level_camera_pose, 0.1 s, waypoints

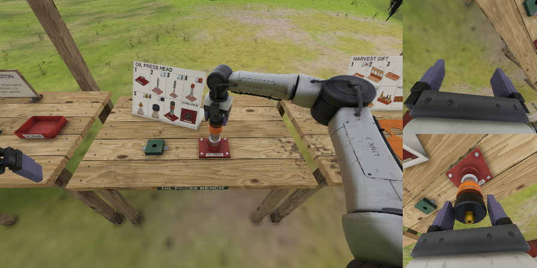R 62 431 493, 0 100 0, 92 0 -40, 66. L -368 281 130, 2 99 11, 82 -8 56, 94. Base. Head -38 47. Camera 1408, 0 73 69, 100 0 0
R516608373500600500592500460066 L408570282502599511582492556094 B500500500 E500500

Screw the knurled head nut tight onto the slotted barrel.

R515608373500600500592500539067 E503501
